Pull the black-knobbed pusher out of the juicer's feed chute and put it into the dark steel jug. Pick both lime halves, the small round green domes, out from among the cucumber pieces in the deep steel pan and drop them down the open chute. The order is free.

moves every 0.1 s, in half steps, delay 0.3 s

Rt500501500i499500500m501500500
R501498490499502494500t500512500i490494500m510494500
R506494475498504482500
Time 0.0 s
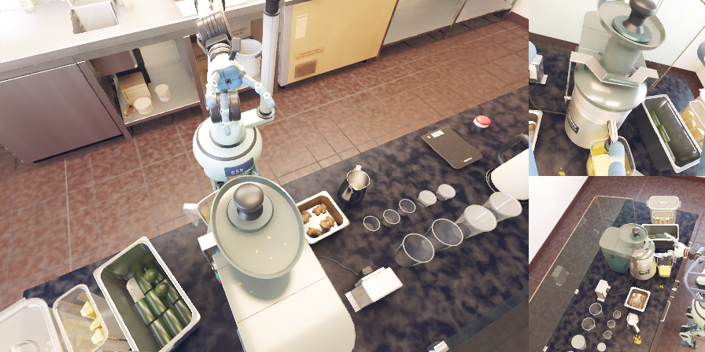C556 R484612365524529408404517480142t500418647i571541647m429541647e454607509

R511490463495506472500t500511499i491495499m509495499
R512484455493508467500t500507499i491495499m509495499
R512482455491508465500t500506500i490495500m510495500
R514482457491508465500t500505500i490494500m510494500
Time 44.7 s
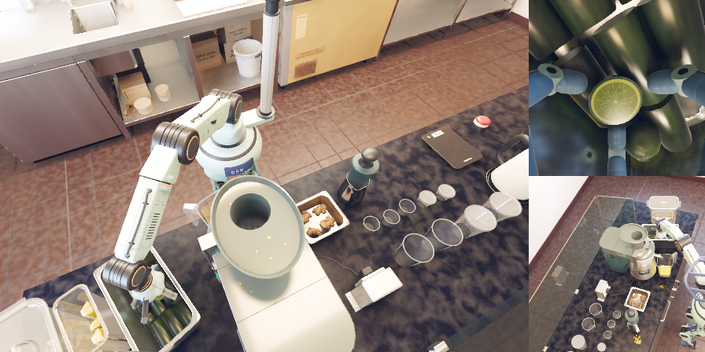C556 R414735292500600500405500532056t500464637i531518636m468518636e440642370

Ri496497500m504498500
R500502500i500499500
Rt500501500
Rt500502500i500501499m500500499
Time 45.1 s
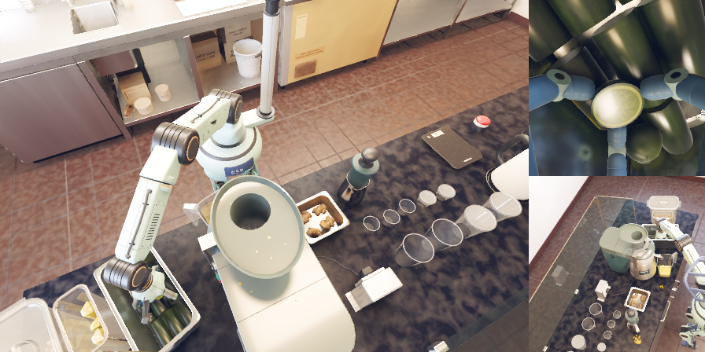C556 R413736292500600500405500532043t500471633i526515633m475514633e440643370

Rt500503499i497499498m501499499
Rt500504499i494497498m504497498
Rt500504498i494497498m505497498
R500492500t500503499
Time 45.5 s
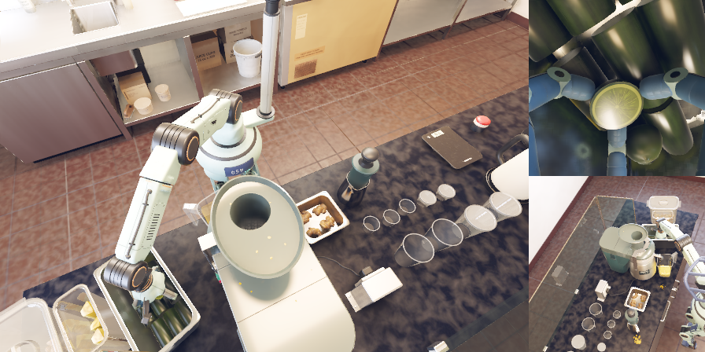C556 R413736292500600500405500532041t500471633i526515633m476514632e440643370

R500482500
R498464500i496498498
R496448498
R496434496t500501499i498498499m503499499
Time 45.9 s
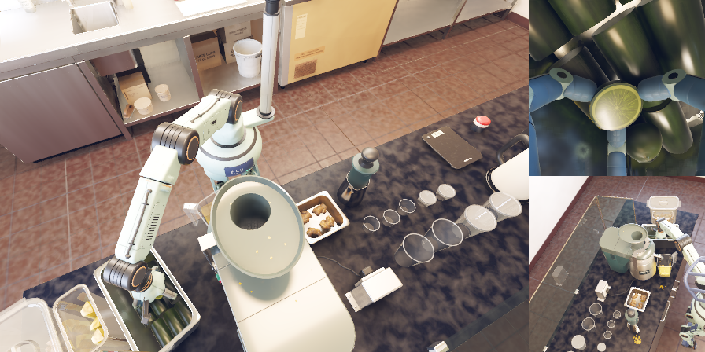C556 R414735292500600500405500532038t500473632i524514632m477513632e440642370

R496424496
R494418497
R494420497i497499499m502499499
R493424495
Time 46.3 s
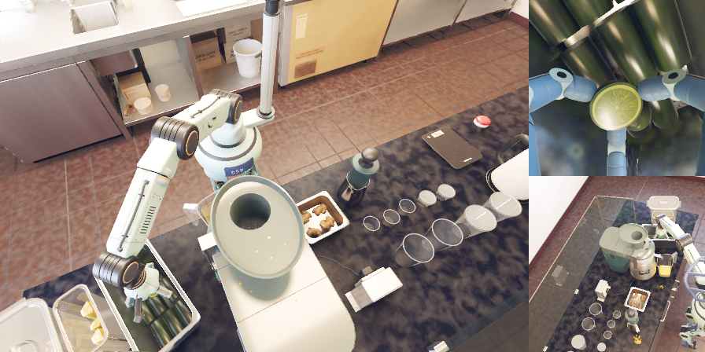C556 R413723292500600500405500532039t500473632i525514632m477513632e440639372

R496436496
R496458498t500502500i496498499m503499499
R498482500
Ri497499499
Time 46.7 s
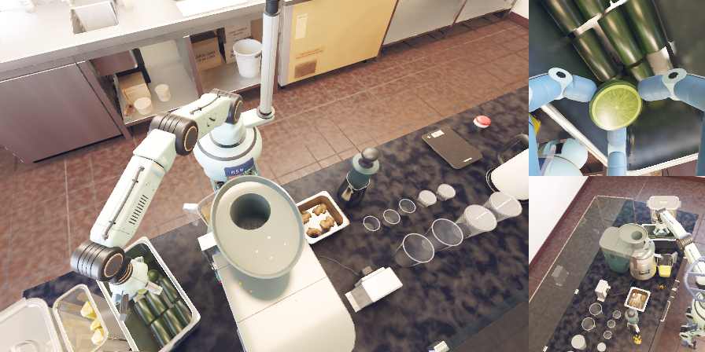C556 R411706291500600500405500532039t500472632i525514633m477513632e439636373

hold
hold
R502480502500498500500i497498498
R507450507498494500500
R515422515496488500500
